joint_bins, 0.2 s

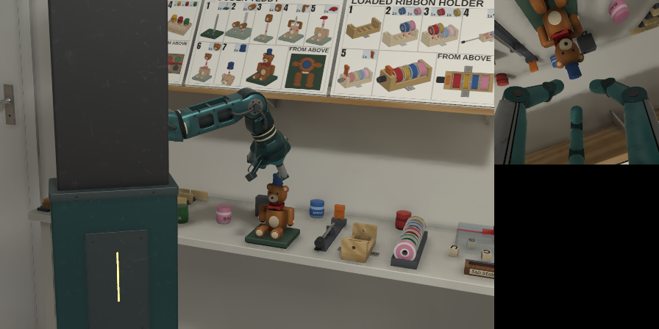R joints 85 7 97 4 -75 -84, 229 -444 221, 73 -36 -59, 69 32 65, 42, tips 0 -29 153, 25 15 152, -25 14 152. Torso joints 832. Base. Camera -1352 99 641, 93 -28 -24, -28 -96 2

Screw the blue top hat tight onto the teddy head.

121 150 111 123 121 73 71 128 128 128 128 128 128 128 128 128 128 128 128 128
